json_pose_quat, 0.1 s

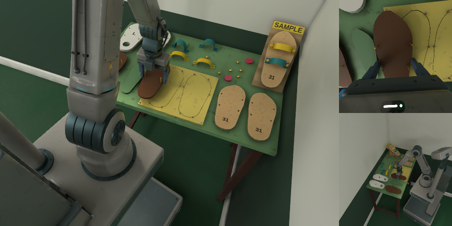R 413 87 48, 0 1 -100, 22 -98 -1, 87. Base. Camera -94 -294 700, 50 29 -82, 55 -84 3
{"arm": {"position": [0.413, 0.087, 0.048], "rotation": [0.004, -0.994, -0.111, 0.001], "gripper": 0.087}, "base": [0.000, 0.000, 0.000]}

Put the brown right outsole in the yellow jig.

{"arm": {"position": [0.427, 0.030, 0.051], "rotation": [0.003, -0.994, -0.111, 0.001], "gripper": 0.086}}
